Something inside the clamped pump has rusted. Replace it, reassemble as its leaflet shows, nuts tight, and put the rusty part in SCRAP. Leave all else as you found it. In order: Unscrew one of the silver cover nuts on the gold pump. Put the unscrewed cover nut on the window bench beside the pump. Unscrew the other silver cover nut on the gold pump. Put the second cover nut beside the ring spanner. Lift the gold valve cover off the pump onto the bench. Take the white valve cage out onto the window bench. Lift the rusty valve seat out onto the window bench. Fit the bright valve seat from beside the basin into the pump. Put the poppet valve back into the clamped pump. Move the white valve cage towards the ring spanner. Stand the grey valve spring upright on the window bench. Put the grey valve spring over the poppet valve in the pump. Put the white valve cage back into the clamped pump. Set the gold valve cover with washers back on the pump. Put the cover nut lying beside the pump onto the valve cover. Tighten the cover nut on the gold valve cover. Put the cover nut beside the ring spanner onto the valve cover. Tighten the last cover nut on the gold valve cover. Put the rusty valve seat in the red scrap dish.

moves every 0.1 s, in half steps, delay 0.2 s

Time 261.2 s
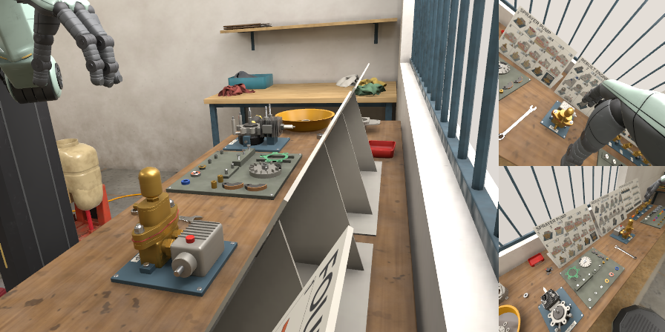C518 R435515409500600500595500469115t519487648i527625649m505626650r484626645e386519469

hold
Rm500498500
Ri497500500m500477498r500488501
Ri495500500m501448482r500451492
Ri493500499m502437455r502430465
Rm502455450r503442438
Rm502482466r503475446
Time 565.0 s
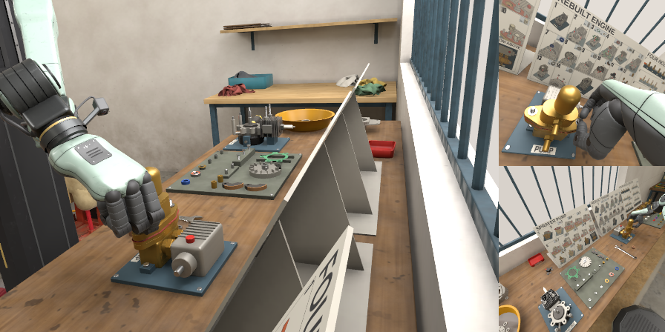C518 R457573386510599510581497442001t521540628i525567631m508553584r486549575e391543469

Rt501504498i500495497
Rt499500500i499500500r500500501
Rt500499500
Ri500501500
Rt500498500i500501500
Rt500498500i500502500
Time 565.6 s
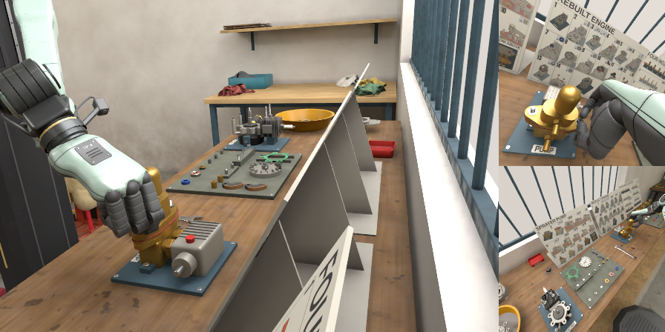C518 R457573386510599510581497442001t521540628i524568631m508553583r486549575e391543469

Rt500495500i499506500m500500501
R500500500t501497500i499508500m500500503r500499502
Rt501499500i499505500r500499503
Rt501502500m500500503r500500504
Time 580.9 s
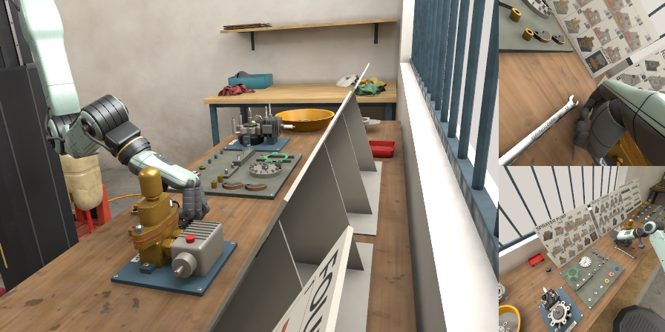C518 R464593425501596473600497494000t522541629i525568631m508552589r486548579e382559504

Rt501504499m500500496r500500497
Rr500501497
Rm500500497
R500502500t501505498i501495498m500500497r500501497
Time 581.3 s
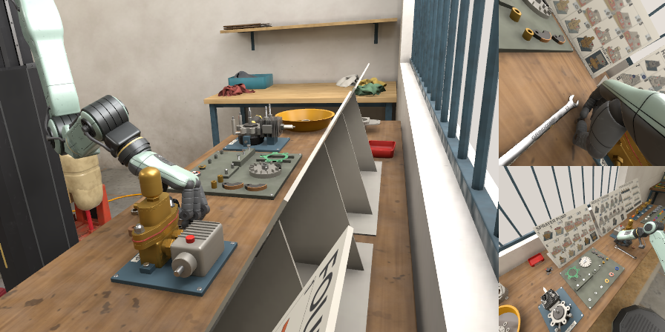C518 R464593425501596473600497494000t522541628i525568630m508553583r486549574e382559504

hold
Rt501506498i501493497m500500497r500501497
Rm500500497r500501497
R500504500
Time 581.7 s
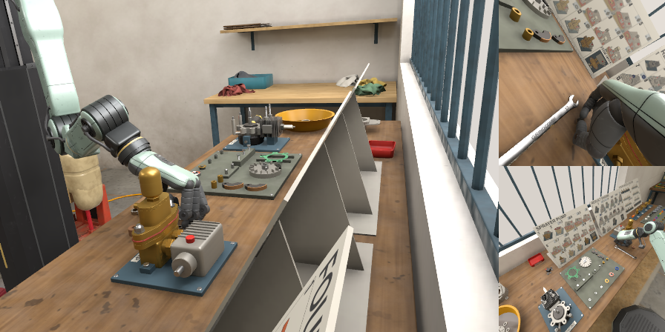C518 R464593425501596473600497494000t522541628i525568631m508553580r486550571e382559504

Rm500501498r500501498
hold
hold
R500496500
R500488500
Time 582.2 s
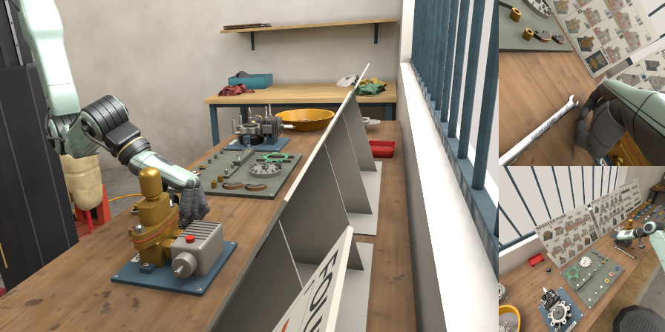C518 R464593425501596473600497494000t522541628i525568631m508554577r486551568e382559504

R500474500498498501500
R500460500497496499500
R500438500496492500500
R498422496496490500500
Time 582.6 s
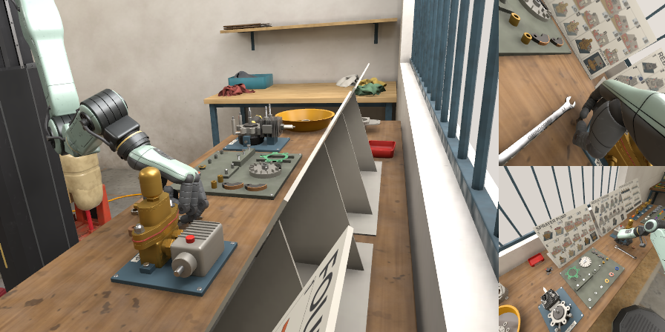C518 R464588425501596472600497495000t522541629i525567631m508554577r486551568e383559503

R501422482496488500500
R504434468496486502500
R506450449496486502500
R508468438496488500500
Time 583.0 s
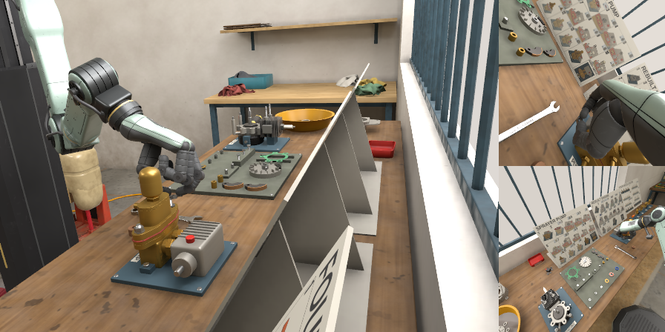C518 R464572422504595468600497505000t522541629i525567631m508554577r486551568e387556496

R507482447496490500500i501495497m500501499
R503494462
R500506480498498501500
R499514494
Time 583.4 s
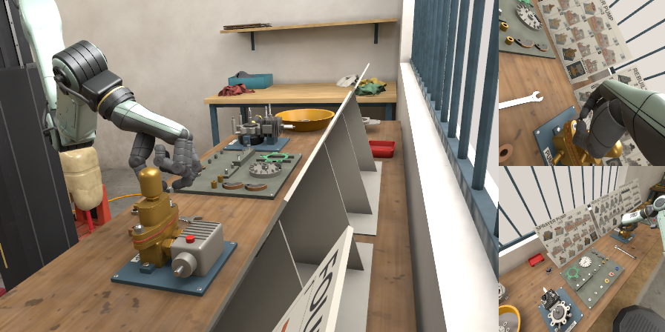C518 R465567410506594466599498512001t522541629i525567631m508554576r486551568e391551486

hold
R500504500
hold
hold
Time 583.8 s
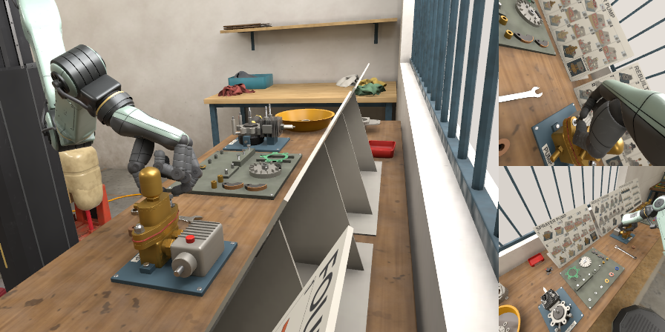C518 R465569409506594466599498513001t522541629i525567631m508555576r486551568e391552486

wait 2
R503500501499498498500
hold
R501502502
R499504503
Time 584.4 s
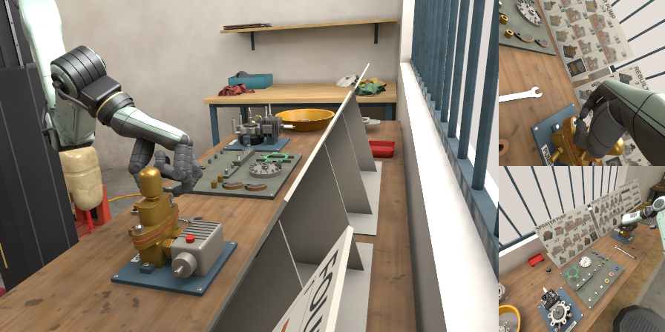C518 R466569409507593465599497513001t522541629i525567631m508555576r486551568e391552486

R496504502
R497504499
R498504496
R500504496
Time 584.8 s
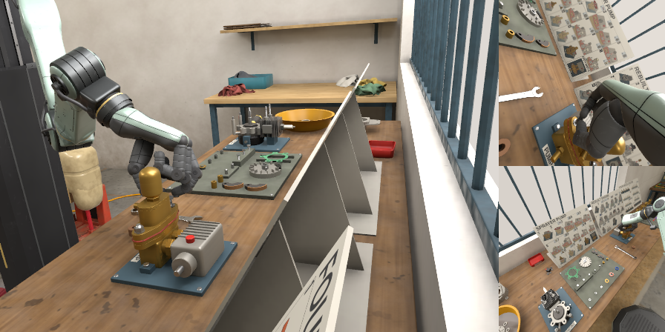C518 R465570409507593465599497513001t522541629i525567631m508555576r486551568e391552486

R503504497t501506497i500495498
R504504498t501504498i500497499m500499500
R503504501t501503498i500498499m500499502r500499501
R503506501t501504498i500497499m500499503r500499502
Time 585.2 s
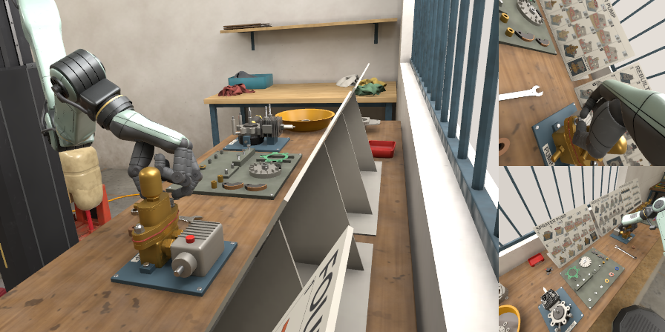C518 R465570409507594465599497513001t522541629i525567631m508554576r486551568e391552486

R501506502t501505498m500500502
Rt501506498i501497499m501500500r500501500
Ri501496498m500500498r500501499
R500504500t502507497i501495497
Rr500500499
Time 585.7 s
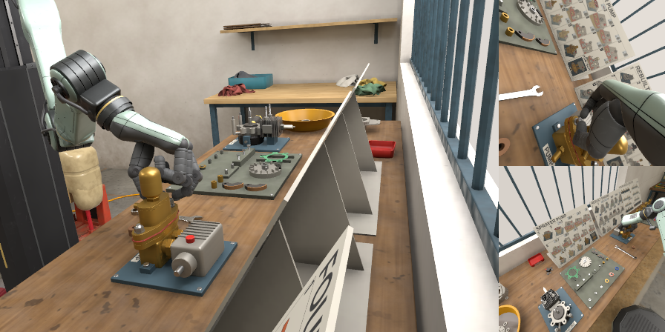C518 R465571409507593465599497513000t522541629i525567631m508553577r486551569e391552486

Rm500501499
R500500500
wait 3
Rt501504498i501497498
Rt500501500i500499500
Rt500499500i500501500
hold
Rt500498500i500502500
Rt500498500
Rt500496500i499506500m500499503r500499502
Rt500494500i499508500m500498508r500499506
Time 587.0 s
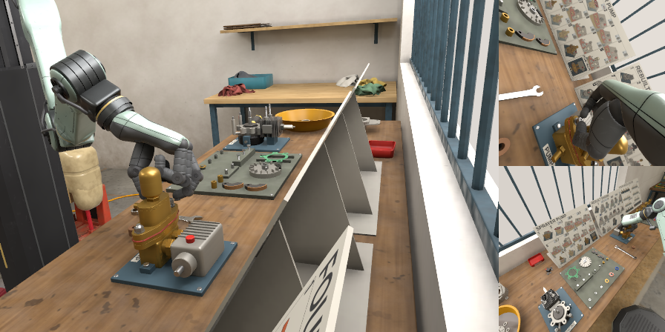C518 R465571409507594465599497513003t522539629i525569631m508554576r486551568e391552486

Rt500496500m500498509r500499506
Rt500499500m500499508r500499507
Rt500501500m500500506r500499505
Rr500499504
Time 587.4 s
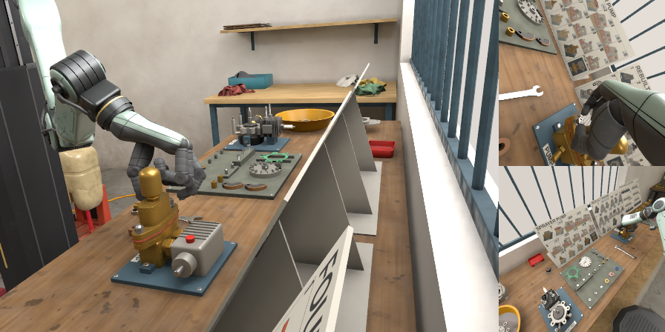C518 R465571409507594465599497513010t522535628i524577631m508552585r486550575e391552486

hold
Rr500499502
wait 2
R500496500
R501488502
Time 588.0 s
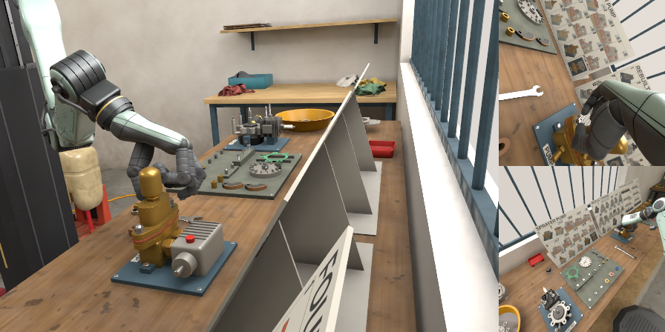C518 R465571409507594465599497513010t522536628i524577631m508552589r486548580e391552486

R501478502m500500501
R500474500
R500478500
R500488500
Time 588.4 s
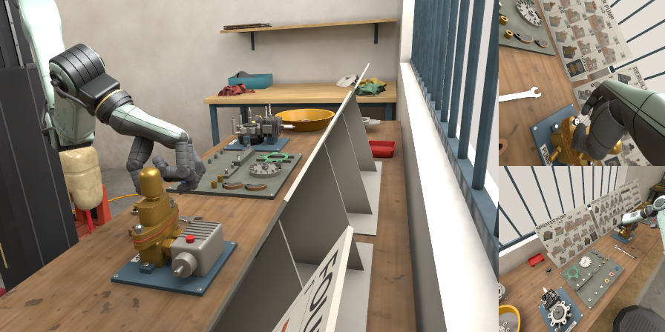C518 R465567409507593465599497513010t522536628i524577631m508552590r486548580e391551485

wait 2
Rt500500501i499501501
Rt501495506i498508509
Rt500479518i496525518
Rt502462519i497535516
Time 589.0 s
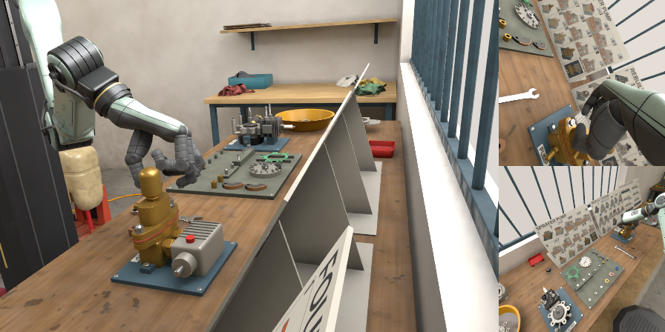C518 R465565409507593465599497513010t522535629i523578632m508552590r486548580e392551484

Rt500464511i499535506
Rt498475501i501519500
Rt496489498i500509498
Rt497494499i500503499
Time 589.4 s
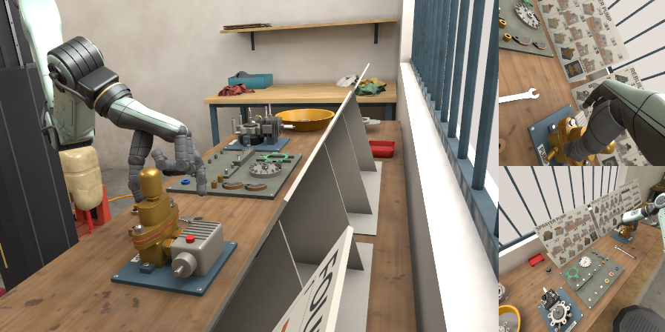C518 R465565409507593465599497513071t523496649i519620650m508552590r486548580e392551484

hold
Rt500501500i500499500
R500500500500502500500t500509501i500495501
Rt500512501i500493501
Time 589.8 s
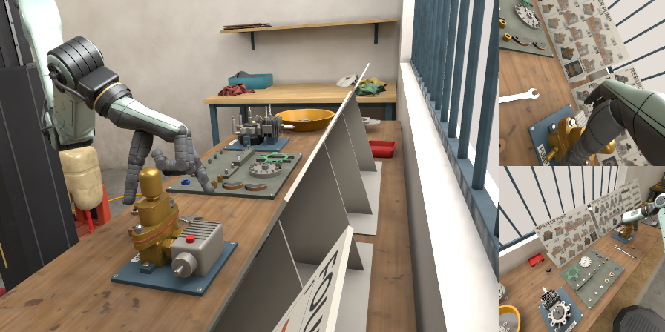C518 R465565409507593465599497513080t519488648i520622649m508552590r486548580e392551484

R501500502496502500500t500512500i500494499
R499498503493506499500t500511500i500496498
R498498505493508499500t500510500
R501498506491508500500t500511500i500496499
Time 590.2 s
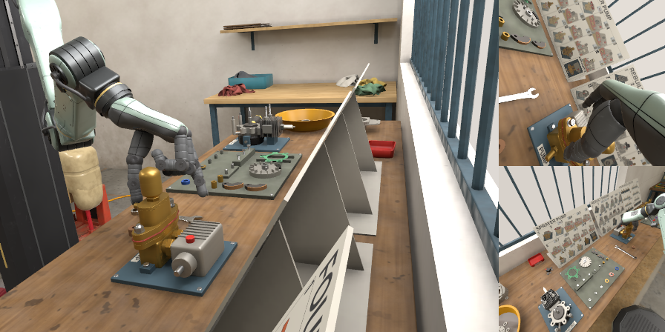C518 R465565409507593463599497511058t520503649i520610651m508552590r486548580e391552486

R500502504491508500500t500511500i500493500
R500500504491508500500t500511500i500491500
R500500504491508500500t500510500i500490500
R500498504488508498500t500509500i500489500
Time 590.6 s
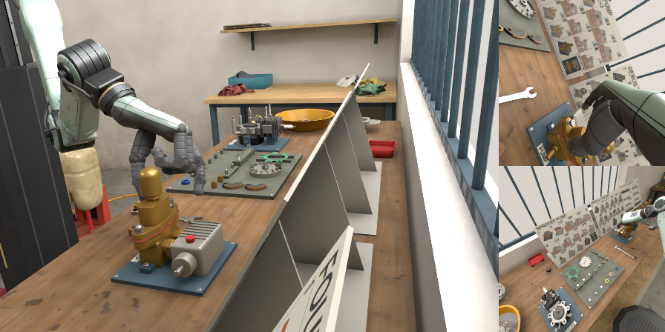C518 R465565410505590457600497504041t520517649i520602650m508552590r486548580e390554491

R498500505488508498500t500508500i500489500
R498500505491508500500t500508500i500489500
R500500504491506500500t500509500i500490500
R500502504491506500500t500509500i501489500
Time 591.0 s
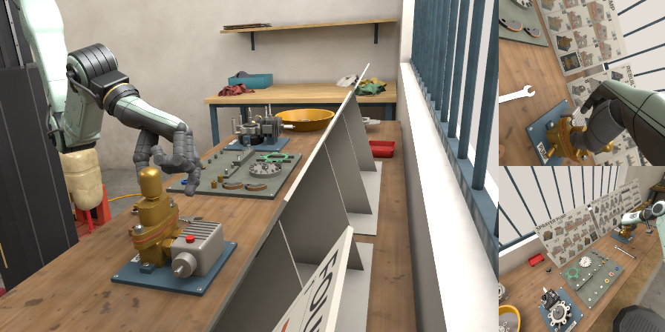C518 R465564410502586450600496498024t520527649i520588650m508552590r486548580e388556496

R499502503493506499500t500498500i500496500
R499506503494506501500t500503499i500496499m500500499r500501499
R499510503t500501500i500499500m500501500r500501500
R501510502t500504500i500497500
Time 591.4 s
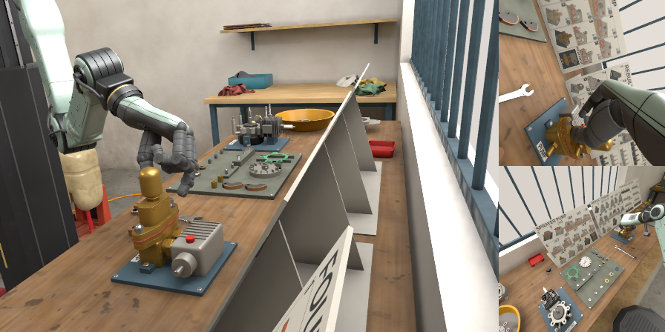C518 R464565411500583445600496494015t519532649i520580650m508552590r486548580e387557499

R500510500499500498500t500503500
R500512500t500501500i500499500
R500510500t500504499i500496499m500500498r500500499
R500506500t500501500i500499500m500499500r500499500
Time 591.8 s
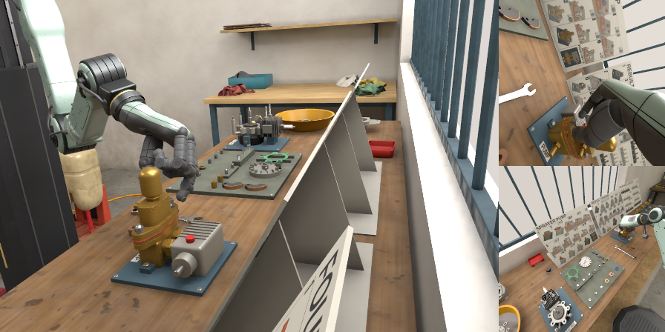C518 R464568411500583444600495494010t520536648i521577650m508553590r486549580e386557501

R500504489
R496502471t500503499i500497499m500500499r500500499
R496500471t500499500i500500501m500501500r501500500
R499502483t498502499i500499500
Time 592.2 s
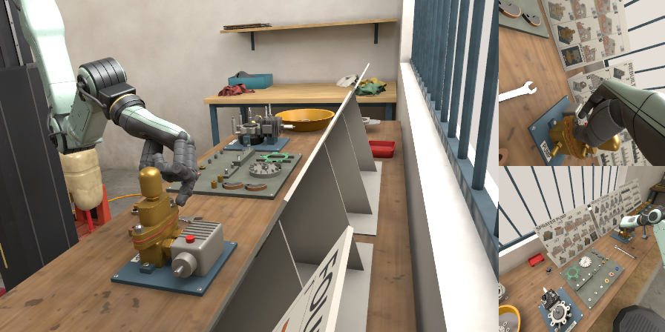C518 R464568408500583444600495494009t521536649i521575649m508552589r486548579e386557499

Rt496506499i500497499m500500499r500500499
Rm500500496r500500496
hold
R515504489i500499500m500500496r500500496
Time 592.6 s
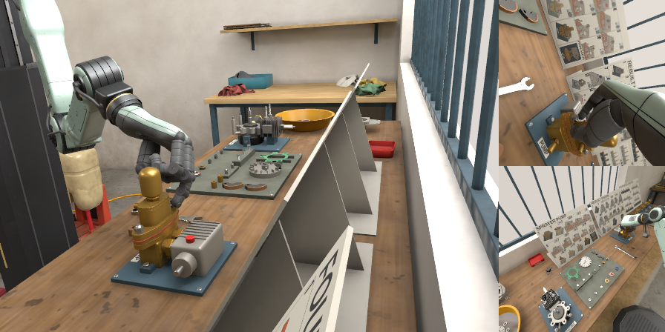C518 R464568408500583444600496493006t524537648i521572649m508553587r487548578e387557498

R536506489m500500496r500501497
R540506513
R530508555r500501498
R499506564499498498500m500500499
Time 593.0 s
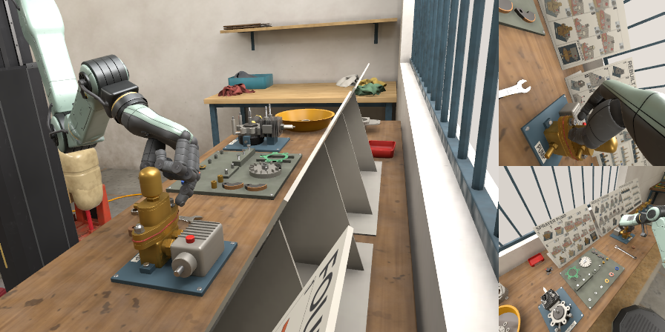C518 R468568409499583444600496493015t522527650i521571649m508553582r487549573e389556498

R460500544t503512498i499504501m500499507r500499507
R450498489t501502500r500499507
R467500434t500497501r500499506
R509502426m499501502
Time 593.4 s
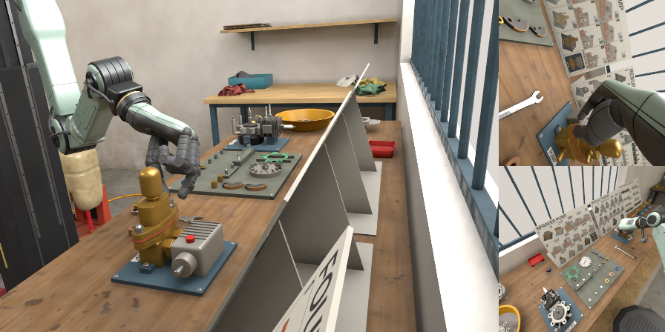C518 R462568416500583444600496493004t519540648i521574650m508552587r487548578e383559505

R544502451
R551500513i500498500
R538504562t495511498
R503504566t496515497
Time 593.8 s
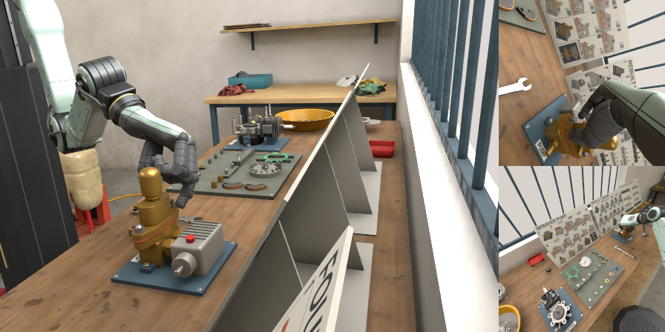C518 R467568409499583445600496493019t522526651i521576650m508553589r487548580e388556498

R458502540t500516497
R446500486t500505499
R467500434t501498501
R510500428
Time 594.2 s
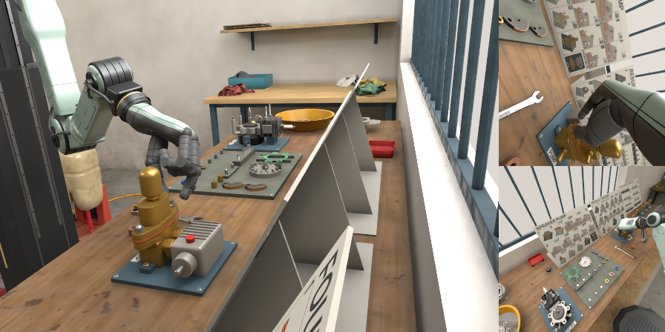C518 R462569416500583444600496493004t518541648i521575650m508553589r487548580e383559505

R546502456
R552500515
R538504562t496512498
R503504566t497516497
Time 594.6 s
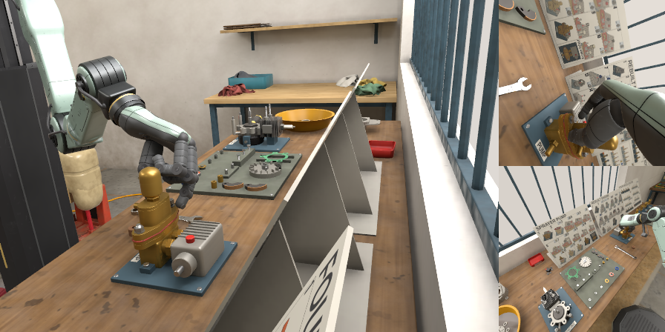C518 R467568409499583444600496493020t522525651i521576650m508553589r487548580e388556498

R459502542t501516497
R447500488t500506499
R468500436t501498500
R510500428t501496501
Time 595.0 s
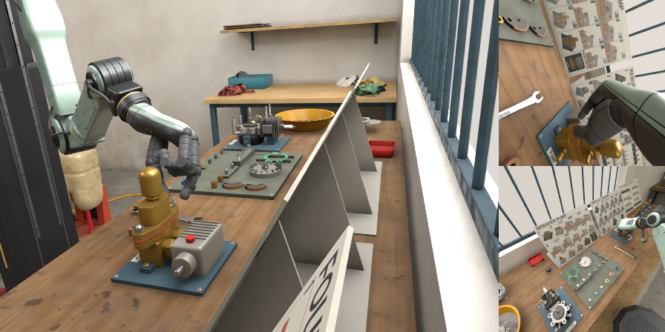C518 R462569416500583444600495493004t518541648i521575650m508553589r487548580e383559505

R545502452
R551502513
R538504562t495511498
R503504566t496515497
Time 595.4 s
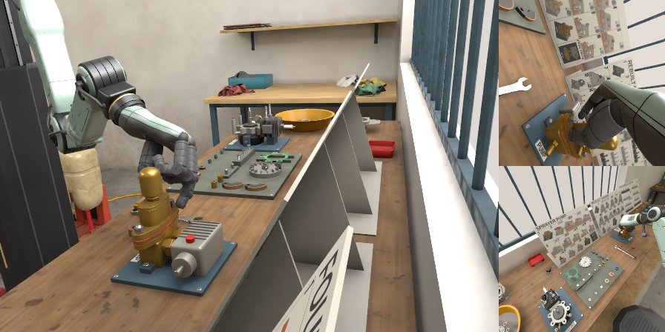C518 R467568409499583444600496493020t522525651i521576650m508553589r487548580e388556498

R458502540t500516497
R447500488t500506499
R468500436t501499501
R508500429t501497501
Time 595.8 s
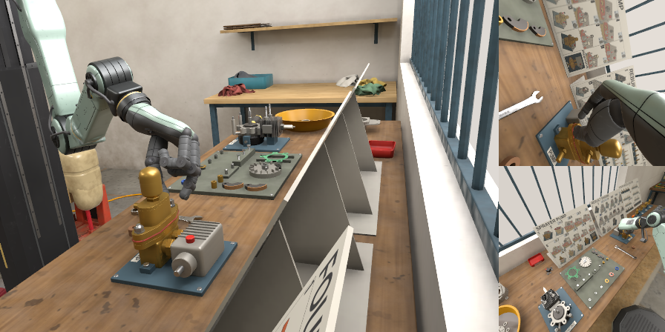C518 R462568416500583444600495493004t518541648i521575650m508553589r487548580e383559505

R546504456
R554502514t499500500
R538504562t496512498
R501504567t497516497
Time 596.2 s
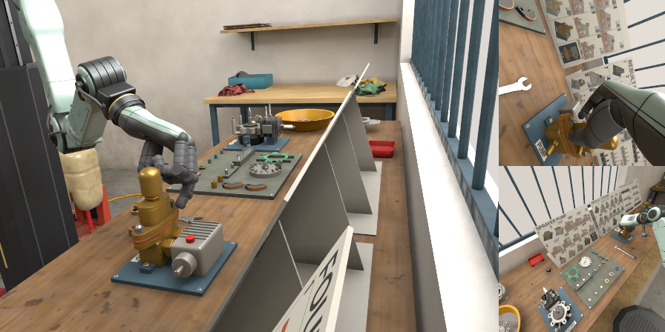C518 R467568409499583444600496493020t522525651i521576650m508553589r487548580e388556498

R459502542t502517497
R447500488t500506499
R468500436t500499500
R511500430t500496501
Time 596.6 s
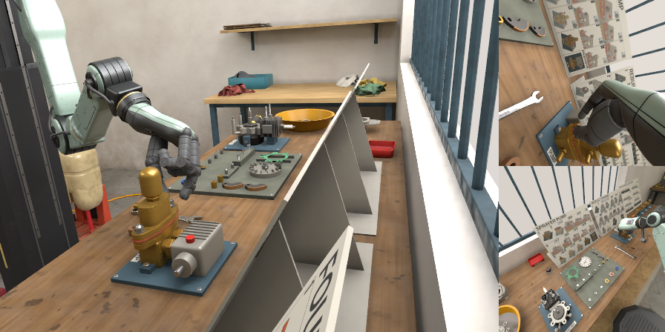C518 R462569416500583444600495493004t519541648i521575650m508553589r487548580e383559505

R545504452
R553502512t500499500
R538504562t496511498
R503504566t497515497
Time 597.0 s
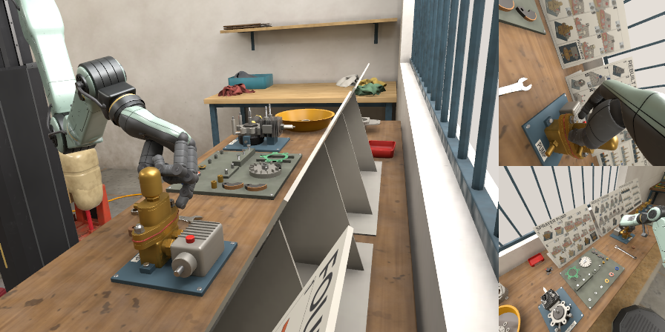C518 R467568409499583445600496493020t522525650i521576650m508553589r487548580e388556498

R459502542t501516497
R447500488t500505499
R467500434t500499501
R508500429t501497501
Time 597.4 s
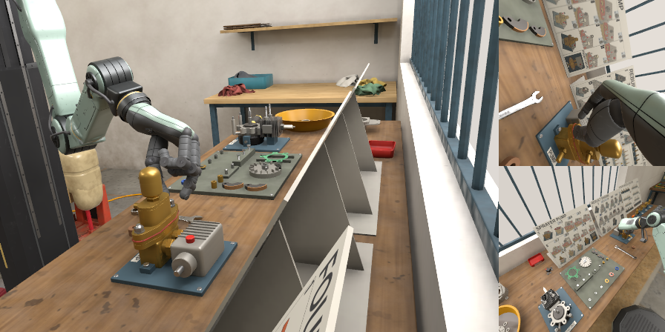C518 R462569416500583444600495493005t519540648i521575650m508553589r487548580e383559505

R546504456
R555502516
R539504564t495512498
R501504567t496516497
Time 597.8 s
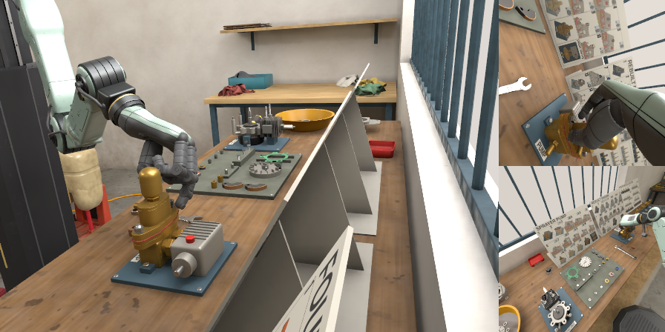C518 R467568409499583444600496493020t522525650i521576650m508553589r487548580e388556498

R458502540t500517497
R447500488t501506499
R468500436t501498501
R510500428t501496501
